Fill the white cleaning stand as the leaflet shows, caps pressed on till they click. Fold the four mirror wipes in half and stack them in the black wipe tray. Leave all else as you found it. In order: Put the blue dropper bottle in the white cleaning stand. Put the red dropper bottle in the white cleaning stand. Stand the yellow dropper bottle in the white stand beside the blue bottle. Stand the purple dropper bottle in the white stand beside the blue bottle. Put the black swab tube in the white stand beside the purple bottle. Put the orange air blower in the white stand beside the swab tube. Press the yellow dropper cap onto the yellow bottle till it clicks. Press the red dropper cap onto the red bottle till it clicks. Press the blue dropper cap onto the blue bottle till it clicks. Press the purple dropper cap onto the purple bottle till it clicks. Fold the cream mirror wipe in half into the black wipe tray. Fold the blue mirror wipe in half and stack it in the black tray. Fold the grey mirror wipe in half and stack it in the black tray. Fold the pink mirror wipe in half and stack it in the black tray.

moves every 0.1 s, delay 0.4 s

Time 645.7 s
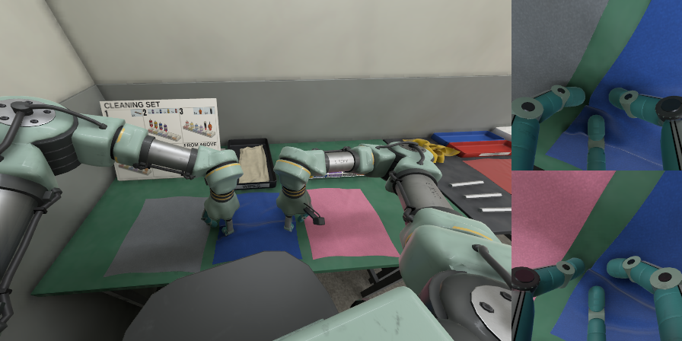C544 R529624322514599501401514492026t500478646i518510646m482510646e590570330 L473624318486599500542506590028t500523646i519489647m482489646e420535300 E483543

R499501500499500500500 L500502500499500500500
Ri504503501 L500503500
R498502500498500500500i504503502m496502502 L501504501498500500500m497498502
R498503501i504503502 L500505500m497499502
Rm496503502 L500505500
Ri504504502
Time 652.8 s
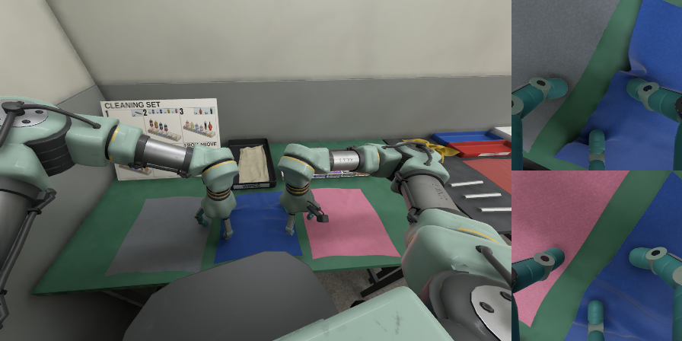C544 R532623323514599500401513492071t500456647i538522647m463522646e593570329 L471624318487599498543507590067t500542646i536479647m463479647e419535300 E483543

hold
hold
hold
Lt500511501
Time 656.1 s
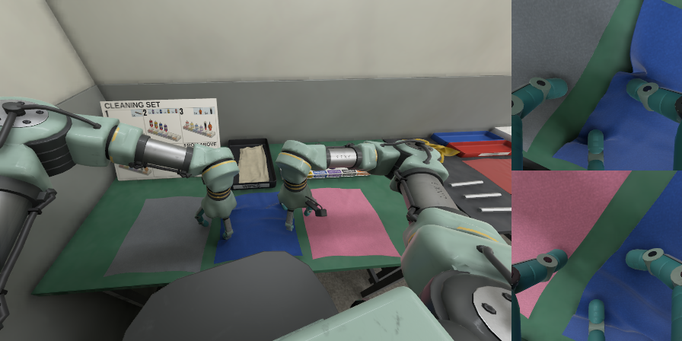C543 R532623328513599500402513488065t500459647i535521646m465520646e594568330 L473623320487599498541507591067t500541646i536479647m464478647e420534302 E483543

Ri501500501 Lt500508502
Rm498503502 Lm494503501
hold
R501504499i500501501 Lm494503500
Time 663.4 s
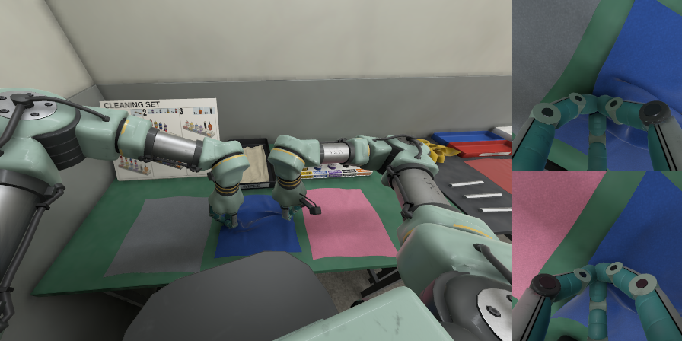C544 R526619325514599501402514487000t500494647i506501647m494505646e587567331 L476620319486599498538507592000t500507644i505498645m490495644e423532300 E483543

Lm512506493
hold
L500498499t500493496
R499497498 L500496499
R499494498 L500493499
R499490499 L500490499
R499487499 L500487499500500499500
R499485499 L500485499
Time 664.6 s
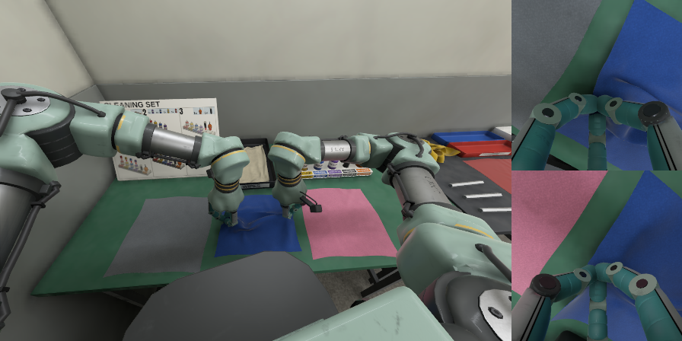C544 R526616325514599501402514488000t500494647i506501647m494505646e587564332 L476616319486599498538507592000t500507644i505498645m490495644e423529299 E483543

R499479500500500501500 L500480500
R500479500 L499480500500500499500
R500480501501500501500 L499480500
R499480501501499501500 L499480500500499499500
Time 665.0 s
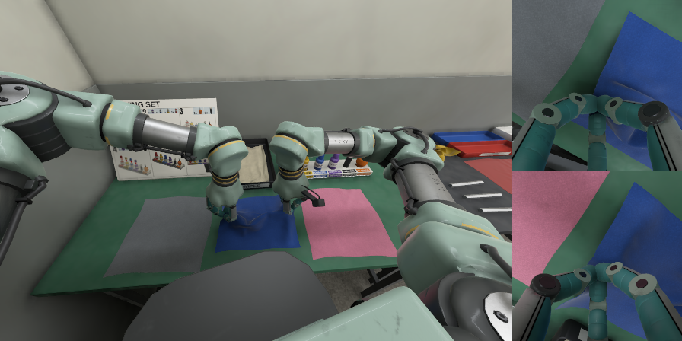C544 R526610326513599501402513487000t500494647i506501647m494505646e587561332 L477610319487599499538506592000t500507644i505498645m490495644e422525298 E483543

R499480502 L499480500
R499480503500498501500 L499480500500498499500
R499480503500498501500 L499480500501498499500
R498480504500498501500 L499480500501497499500
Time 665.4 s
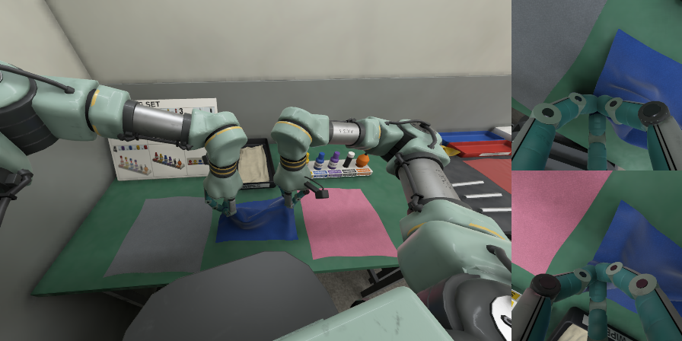C544 R526603326511599501401511487000t500494647i506501647m494505646e587556332 L476603320488599499538506592000t500507644i505498645m490495644e421521296 E483543

R498480505501498501500 L499480500
R498481505501497501500 L499482500500497500500
R498484504501497501500 L499484500
R499486503500498501500 L499486500500498500500
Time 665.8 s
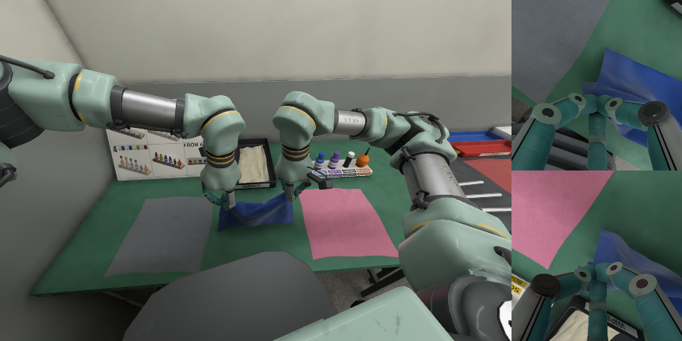C544 R526596328510599501402510485000t500494647i506501647m494505646e588552332 L476596320489599499536504593000t500507644i505498645m490495644e420517294 E483543

R499489502500498501500 L499489500
R499491502 L499492500500499499500
L499494499
R499497500 L499497499501499500500
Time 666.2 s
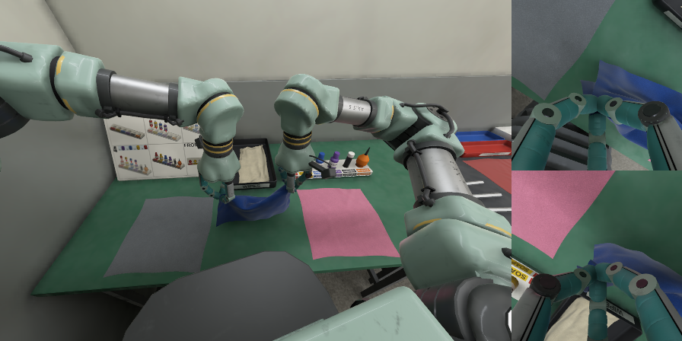C544 R525590330509600502402509482000t500494647i506501647m494505646e588548332 L476590321489599499533504594000t500507644i505498645m490495644e421514292 E483543

R499498499
hold
L499499498500500500500
hold
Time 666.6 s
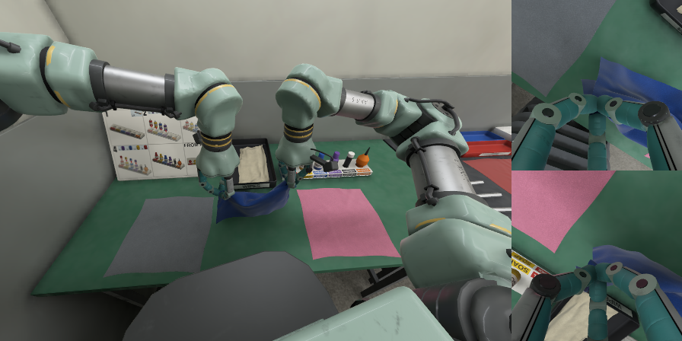C544 R526587332508600502402508481000t500494647i506501647m494505646e589545332 L477587322490600499533504594000t500507644i505498645m490495644e421512293 E483543

hold
hold
hold
hold
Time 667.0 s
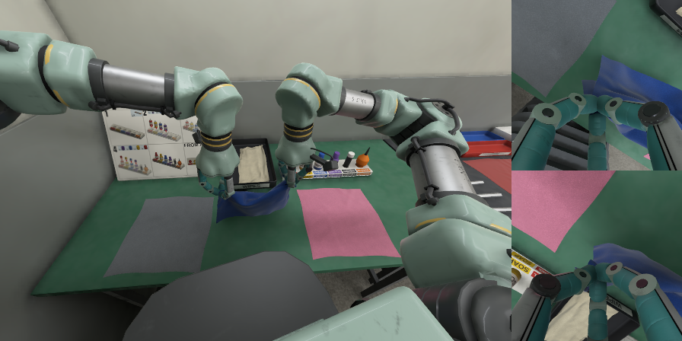C544 R525588331508600502402508481000t500494647i506501647m494505646e588546331 L476588321490599499532504595000t500507644i505498645m490495644e420513291 E483543

hold
hold
hold
R499498500500499500500 L499498499500499500500
R498498503501497500500 L499497499500497500500
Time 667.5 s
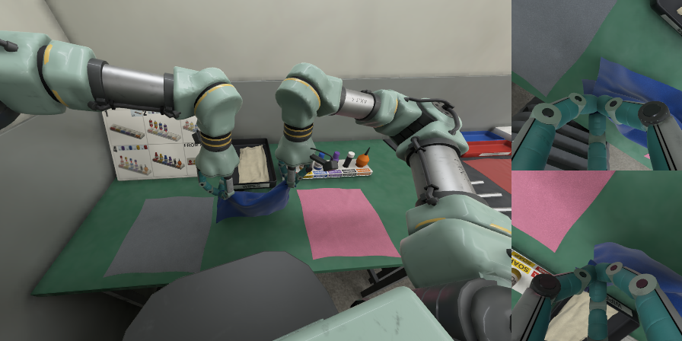C544 R525588331508600502402508481000t500494647i506501647m494505646e588546332 L476588321490599499532504595000t500507644i505498645m490495644e420513291 E483543

R497496506501495500500 L499496498501495499500
R496496509501493500500 L498496497501493499500
R495494512501491500500 L498495497501491499500
R495494516502489500500 L498494497501490499500
R494493519502488500500 L498494498501488499500
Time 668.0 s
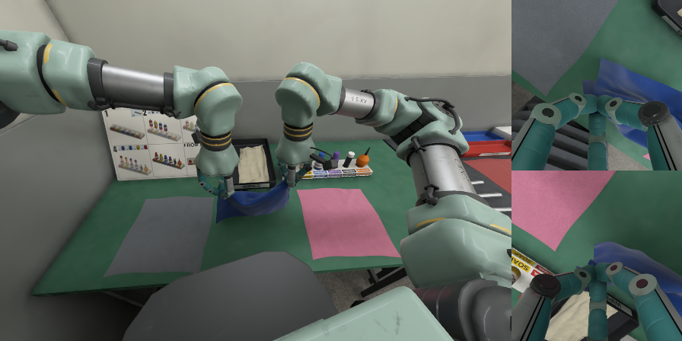C544 R525588332508600503403508478000t500494647i506501647m494505646e588546332 L476587321490599499529504596000t500507644i505498645m490495644e420513291 E483543

R494493521502487500500 L499494499501487499500
R493493522502486499500 L500493500501486498500
R493493523503486499500 L501493500501486498500
R492493523503486499500 L501493501501487498500
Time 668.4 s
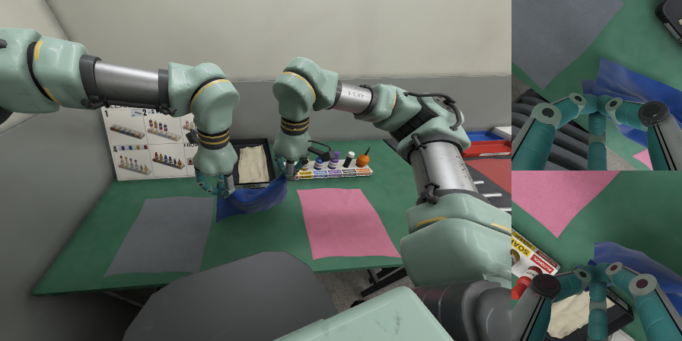C544 R523586338507600505406509466000t500494647i506501647m494505646e587543332 L475586320491600499517502598000t500507644i505498645m490495644e419512290 E483543

R492493523503487500500 L502494502501487498500
R492493524503487500500 L503494503501487498500
R492493524503486500500 L504494503501486498500
R491494524503486499500 L504494504501486498500
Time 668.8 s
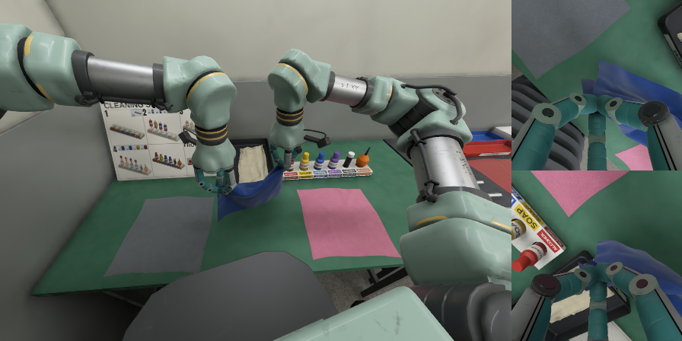C544 R520584346507599509413510451000t500494647i506501647m494505646e584540332 L476584321493600499501501600000t500507644i505498645m490495644e418512290 E483543

R491494524503487499500 L505494505501487497500
R490494524504487499500 L505494506501487497500
R490494524504487499500 L506494507501487497500
R490494524504486499500 L507494508501486497500
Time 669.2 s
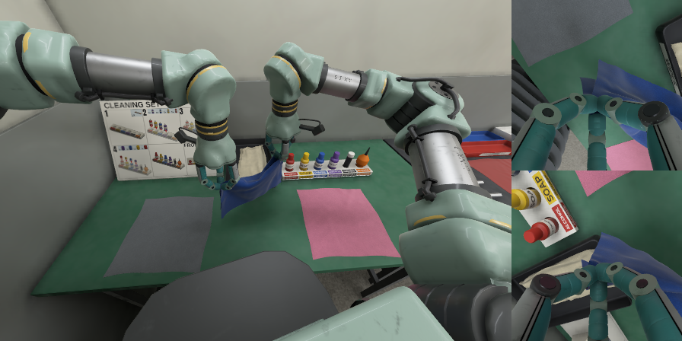C544 R518582356505599513423512438000t500494647i506501647m495505646e582537333 L477582323496600499484500599000t500507644i505498645m490495644e418512290 E483543

R490494525504486500500 L508495509501486497500
R490494526504486500500 L510495510501486497500
R491494527505486501500 L511495511502486496500
R491493528505485501500 L513494513502485496500
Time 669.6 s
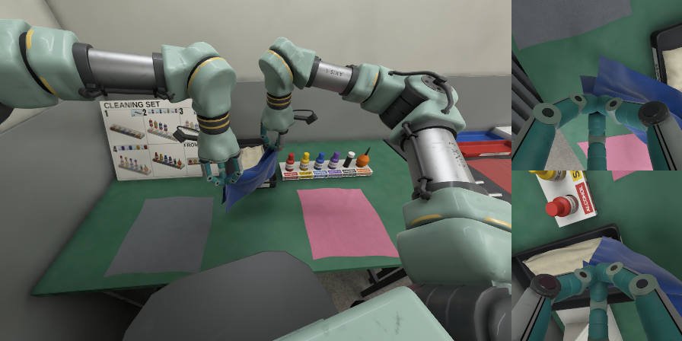C544 R514581365504598518434516426000t500494646i507501647m495506646e578535333 L480581326500600500468500595000t500507644i505498645m491495644e419513291 E483543

R492494528505484501500 L514494514502485495500
R493494528505485501500 L516494516503485495500
R494495528505485501500 L516495517503485495500
R495495528506486502500 L516496518503486495500
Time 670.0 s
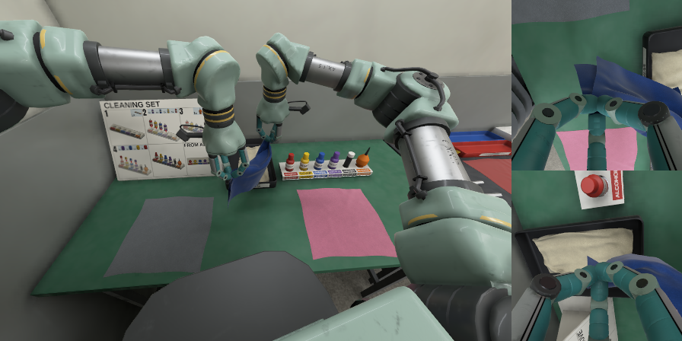C544 R511579375500597523448519417000t500494646i507501647m496506646e574534334 L484579330504600502452500588000t500507644i505498645m491495644e422514292 E483543

R496495527506488502500 L516496519503488495500
R499496526506490502500 L515496520503490495500
R500496525506492502500 L514497521503491495500
R502497524506493501500 L512498521503493495500
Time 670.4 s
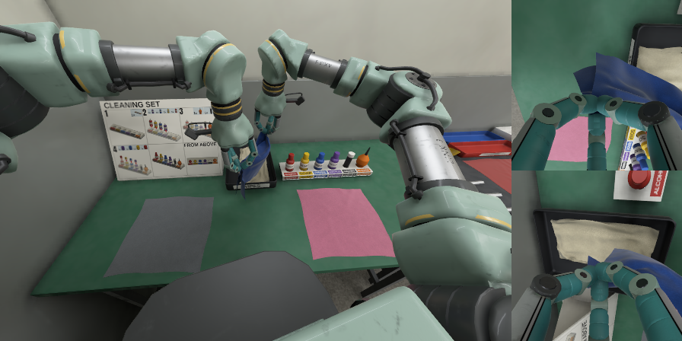C544 R508577386493596527464523410000t500495646i507501647m496506646e572535335 L490578337509599506437501577000t500507644i505498645m491495644e426515294 E483543

R504498523505495501500 L512499521503495496500
R507499522505496501500 L512499520503496496500
R509499521505497501500 L514499520504497497500
R511500521505497501500 L515500520504497496500
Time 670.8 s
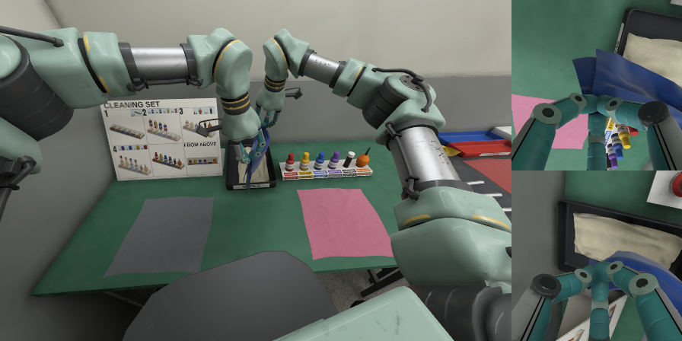C544 R508577395488594533474529408000t500495646i507501647m497506646e571536335 L495577345514599510428503570000t500507644i505498645m491495644e430518296 E483543

R513500521505498501500 L517501521504497496500
R515501522505498501500 L518502521503498496500
R516501521505498501500 L519502521503498497500
R517502520504498501500 L518502519504498497500
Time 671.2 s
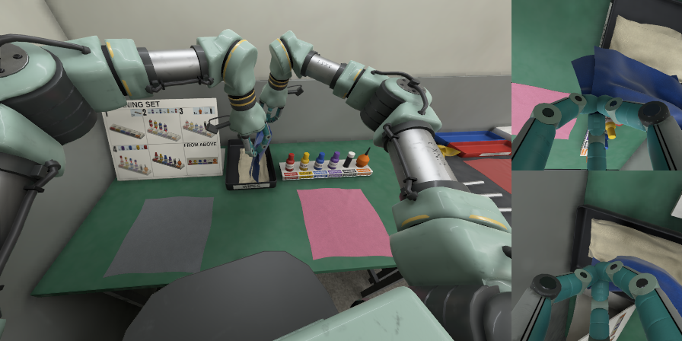C544 R511577404485592537478533408000t500495646i507501647m496506646e571538336 L500577353517597515425503567000t500507644i505498645m491495644e436520298 E483543

R516502518504499501500 L518502518
R514501516 L515502515503499498500
R512501513503500500500 L513502512503500498500
R509500509 L509501509
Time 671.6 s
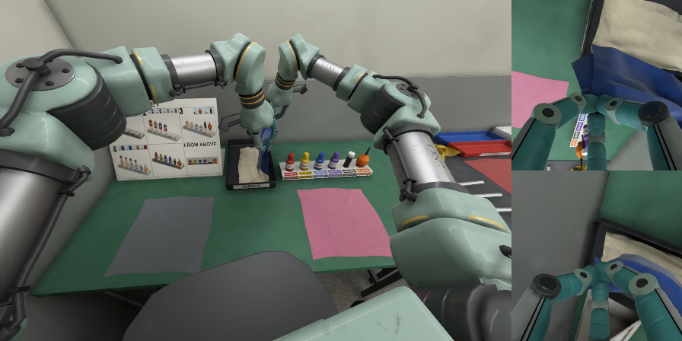C544 R516578412483589541479538410000t500495646i507501647m496506646e572540336 L507578361521596518424504565000t500507644i505498645m491495644e443524301 E483543

R506500505502500500500 L506500506502500499500
R503499502 L503499502
hold
hold
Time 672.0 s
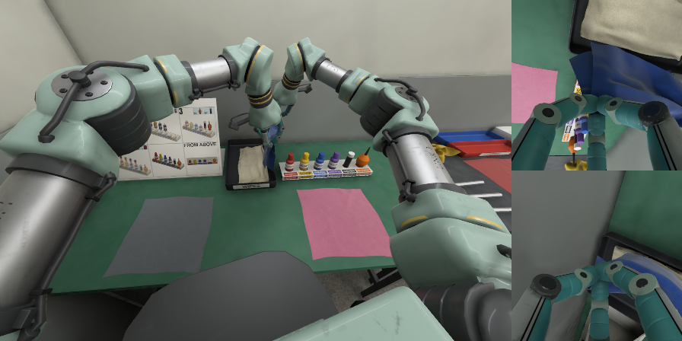C544 R523578419482588544479540411000t500495646i507501647m496506646e574541337 L513579367523595521424504565000t500507644i505498645m491495644e451526303 E483543

hold
hold
hold
hold
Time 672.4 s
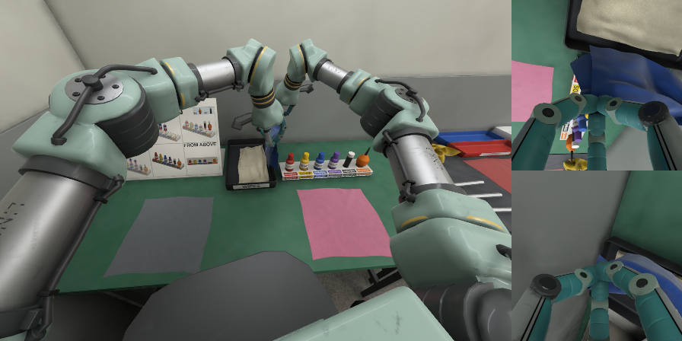C544 R524578420482588545479541411000t500495646i507501647m496506646e574541337 L514579368523595522424503565000t500507644i505498645m491495644e453526303 E483543

R500498497
hold
hold
R499498498
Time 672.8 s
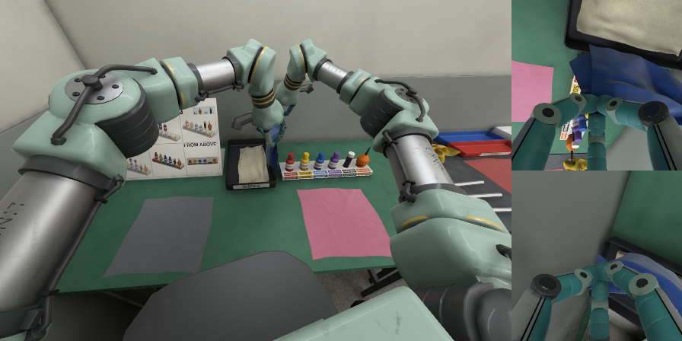C544 R524578420482588545479541411000t500495646i507501647m496506646e574541337 L514579369523595522424503565000t500507644i505498645m491495644e453526303 E483543

R499498498
hold
hold
hold
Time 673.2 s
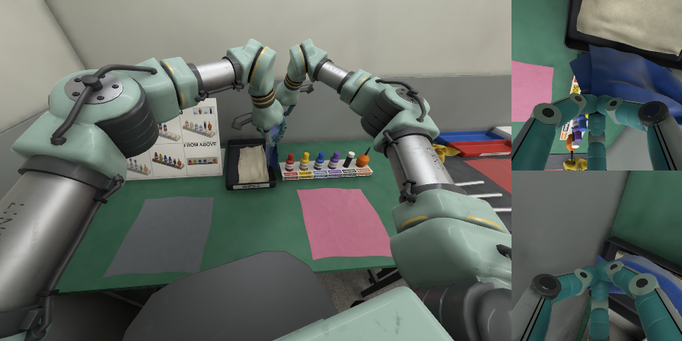C544 R524578420482588545479541411000t500495646i507501647m497506646e574541337 L514579368523595522424503565000t500507644i505498645m491495644e453526303 E483543

hold
hold
hold
hold
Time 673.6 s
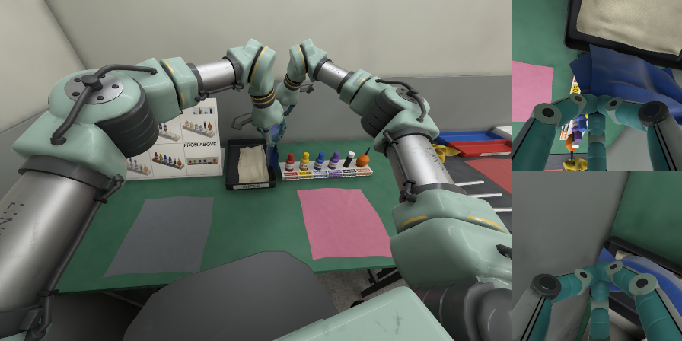C544 R524578420482588545479541411000t500495646i507501647m497506646e574541337 L514579369523595522424503565000t500507644i505498645m491495644e453526303 E483543

hold
hold
hold
hold
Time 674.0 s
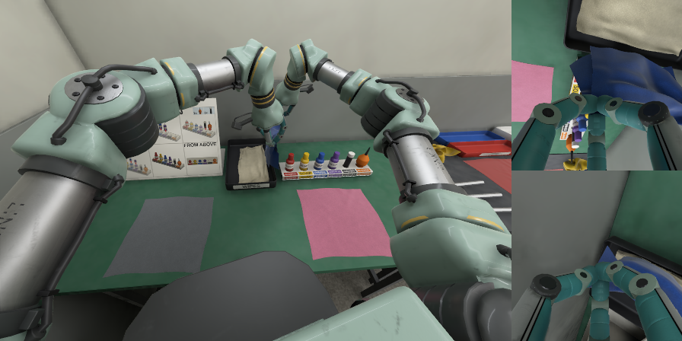C544 R524578420482588545479541411000t500495646i507501647m497507646e574541337 L514579369523595522424503565000t500507644i505498645m491495644e453526303 E483543

hold
hold
hold
hold
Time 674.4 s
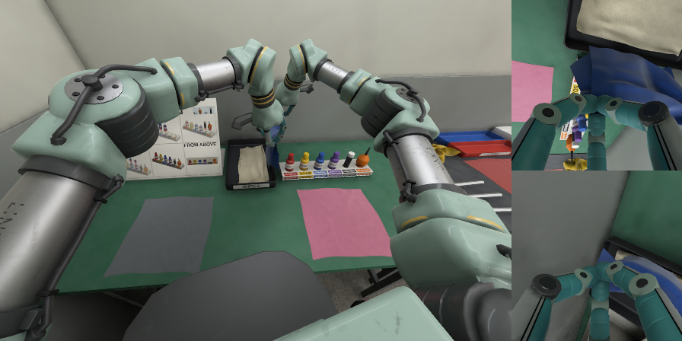C544 R524578420482588545479541411000t500495646i507501647m497507646e574541337 L514579369523595522424503565000t500507644i505498645m491495644e453526303 E483543

hold
hold
hold
hold
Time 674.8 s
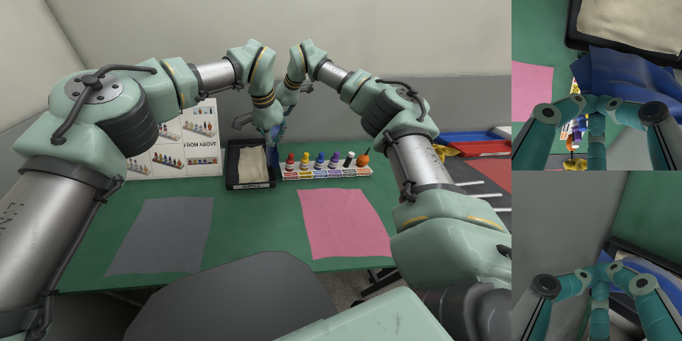C544 R524578420482588545479541411000t500495646i507501647m497507646e574541337 L514579369523595522424503565000t500507644i505498645m491495644e453526303 E483543

R496497494499500500500 L496498494
R492495490499501500500 L492497490499501501500
R487492485498502500500 L487495484498502502500
R483490481497503499500 L483494479498502503500
R481489477496503499500 L480493475497503503500
R480488474495503499500 L478493473497503503500
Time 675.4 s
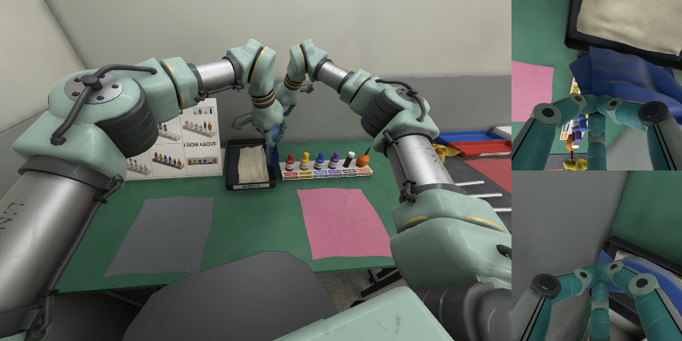C544 R523578419482588544479541411000t500495646i507501647m497507646e574541337 L514579368523595522424503565000t500507644i505498645m491495644e451526303 E483543

R481489472495503500500 L477493472496503503500
R483489472495503500500 L478494472496504504500
R486492472495503499500 L479495474496504504500
R490493471495503499500 L481496476497504504500
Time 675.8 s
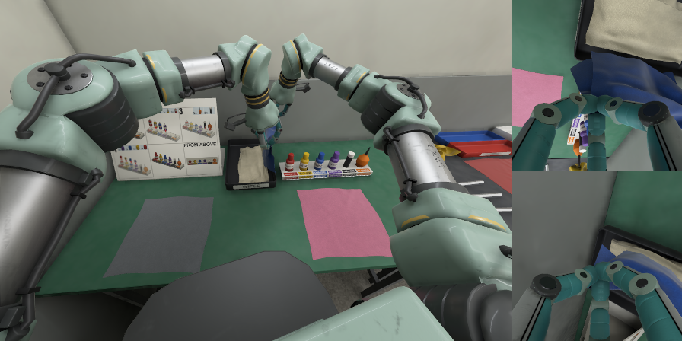C544 R518575413484590542476538410000t500495646i507501647m497507646e572537336 L508577361520596519426502567000t500507644i505498645m491495644e443522301 E483543

R494495471495505499500 L481497477497505504500
R497496470495507500500 L482498478497507504500
R501498470494510500500 L482498479498510504500
R503498470494513501500 L482499480498513504500
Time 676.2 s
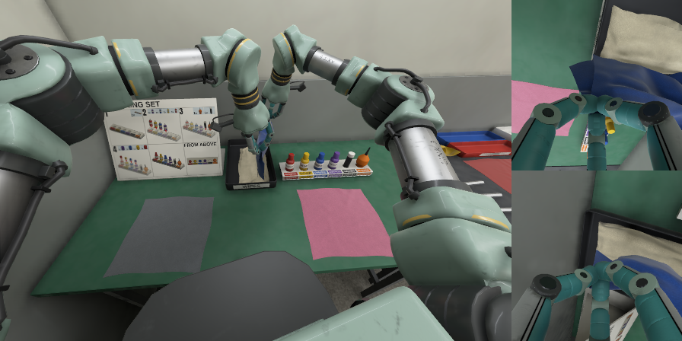C544 R511573402486592537473532409000t500495646i508500647m497507646e571535335 L499576351517598514428502570000t500507644i505498645m491495644e434519297 E483543

R504498469494515501500 L482500481498515504500
R505498468495515501500 L482501482498516504500
R507499468495515500500 L483501483499516504500
R508499468495515500500 L483501483499515504500
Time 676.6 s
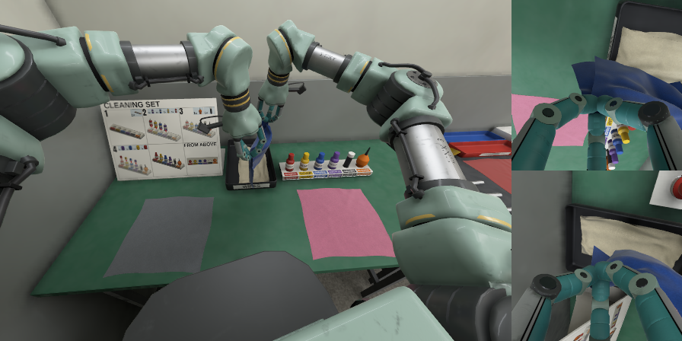C544 R510572392490594532465527410000t500495646i508500647m497507646e573533334 L493576343513599510435501576000t500507644i505498645m491495644e428516295 E483543

R508499467494515500500 L484501484499515504500
R508498466494515501500m527479474 L484502484498515505500
R508499466494515501500 L485503484498515505500
R509499466495515501500 L486503484498515504500
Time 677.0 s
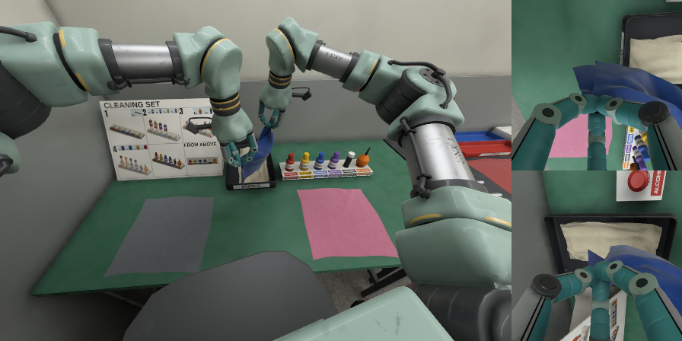C544 R513573381494596528448521417000t500495646i508500647m497507645e577532333 L487577337510599506451500587000t500507644i505498645m491495644e423515293 E483543

R509499467495515500500 L488503485499515504500
R509499467495515500500 L489502485499515504500
R507499466494515500500 L491503485499515504500
R507499466494515501500 L492503485499515504500
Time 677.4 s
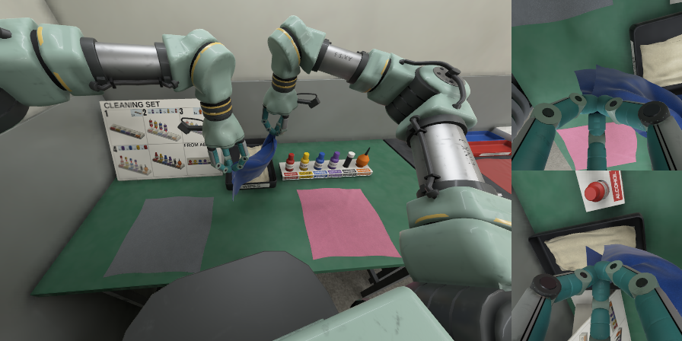C544 R516573369498598522434515427000t500495646i508500647m497507645e581532331 L481578332505600503468499595000t500507644i505498645m491495644e420513291 E483543

R506500466495514500500 L494504485499514504500
R506501467496513500500 L496504485499513503500
R505501467497512499500 L497505484499512502500
R505501467497511499500 L498505485499512502500
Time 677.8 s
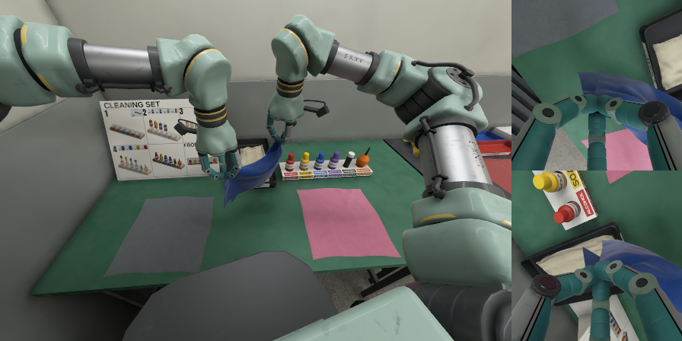C544 R519573358501599516421511440000t500495646i508500647m498507645e585532330 L478579327500600501486499599000t500507644i505498645m490495644e418512290 E483543

R504503467497511499500 L498505485499511502500
R504504467497511500500e502511502 L498506485499511502500
R504505467497511499500 L498507485499511502500
R504505467497511499500 L498508485499511501500
